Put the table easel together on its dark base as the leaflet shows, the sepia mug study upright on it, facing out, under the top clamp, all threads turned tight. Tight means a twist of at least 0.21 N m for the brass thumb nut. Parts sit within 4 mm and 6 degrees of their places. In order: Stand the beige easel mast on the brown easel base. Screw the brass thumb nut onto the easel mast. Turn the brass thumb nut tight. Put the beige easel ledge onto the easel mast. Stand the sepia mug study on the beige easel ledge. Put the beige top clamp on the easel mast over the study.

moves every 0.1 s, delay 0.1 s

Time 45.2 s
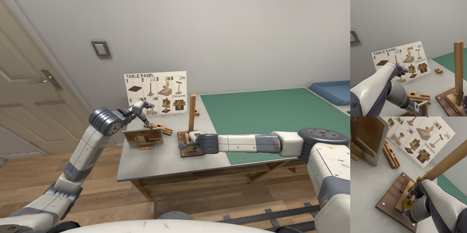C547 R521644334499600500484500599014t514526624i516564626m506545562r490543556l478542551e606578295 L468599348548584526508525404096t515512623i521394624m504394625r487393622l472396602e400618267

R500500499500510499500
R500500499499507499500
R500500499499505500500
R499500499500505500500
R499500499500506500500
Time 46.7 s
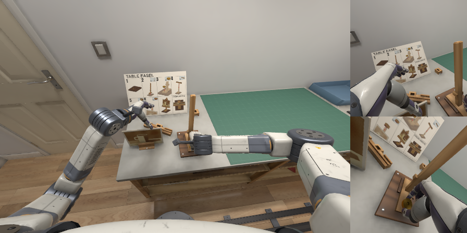C547 R521644334499600500506500600014t514526624i515565626m506545562r490543556l478542551e602581297 L468599348548584526508525404096t515512623i521394624m504394625r487393622l472396602e400618267

R500499499500501499500t509518495i502484495
R501499498500500499500t502504499i500496499
Rt500498500i500501500
R501500499500499500500t500496500i500503500
R501500499t501494500i500506500m500500501r500499501l500500501
R501498499500499500500t501486500i500516499m500499505r500498504l501498503
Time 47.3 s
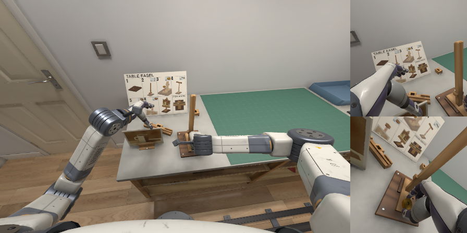C547 R521644333500600500504500600018t514524624i515568626m506545562r490543556l478542551e602581297 L468599348548584526508525404096t515512623i521394624m504394625r487393622l472396602e400618267

R501489499500499500500t501490500m500499506l501497504
R502480497500499500500t500495500i500507499m500500506r500498506l500499503
R505473492500498500500i500499500m500500506r500500504l500500502
R508471488500498500500t500501500m500499505r500500504l500500502
R509477489500498500500m500499504r500500502
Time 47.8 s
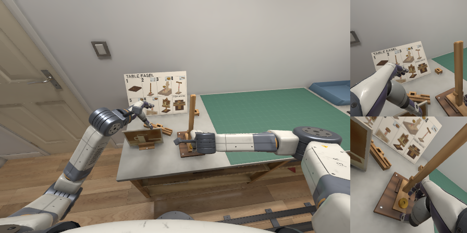C547 R522637332500600500502500600035t515513624i515582625m506544570r490541562l478540555e604578297 L468599348548584526508525404096t515512623i521394624m504394625r487393622l472396602e400618267

R506485492r500500502l500500502
R503493496r500500502
Rl500500502
R500500500500499500500r500499501
Rl501500501
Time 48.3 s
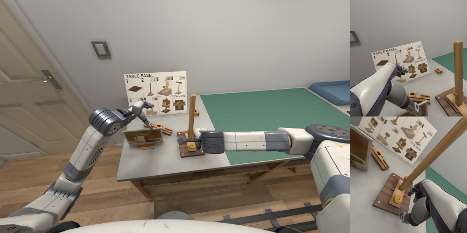C547 R525630328500600500500500600033t515513624i515580626m506543574r490541566l478540558e608574295 L468599348548584526508525404096t515512623i521394624m504394625r487393622l472396602e400618267

Rl501499501
R504496503500500501500 L500504505499501500500t500489501i500511501m500512500r500512500l500509504
R512488507501498503500 L500512515496504501500
R521479513502497507500 L499521525493507501500t500493501i500506500m500510500r500510500l500506503
R529472518503496510500 L498528534491510502500m500501500l500502501
